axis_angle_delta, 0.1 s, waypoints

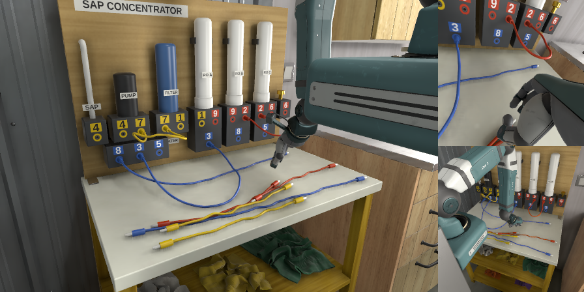R 489 -79 64, 19 33 -92, 71 -70 -11, 8, tips 18 31 107, 18 63 108, 7 44 74. Camera -136 478 404, 82 -48 -32, -51 -86 1

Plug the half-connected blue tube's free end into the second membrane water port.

position: 0.2 -5.1 -0.4; rotation: -0.87 0.09 0.49 9.3; gripper: 0.9; thumb: 0.0 0.0 -0.1; index: 0.1 0.0 0.0; middle: 0.0 0.0 -0.1
